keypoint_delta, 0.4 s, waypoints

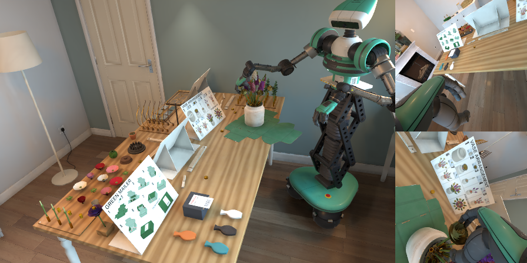R 274 845 2011, 34 90 27, -92 26 29, 56, tips 15 11 124, 24 82 125, 6 82 125, -10 40 63, -21 40 57. L 618 827 1429, 0 100 0, 95 0 32, 28, tips 15 -25 124, 24 -68 126, 6 -69 125, -10 -40 66, -21 -39 60. Base. Camera 1152, -4 50 87, 100 9 0

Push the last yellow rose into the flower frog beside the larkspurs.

R480453494499503495490503497t500498500i500502500m500502500r500501502l500500502 L500500500500500500500500501t500500500i500500500m500500500r500499500l500500500
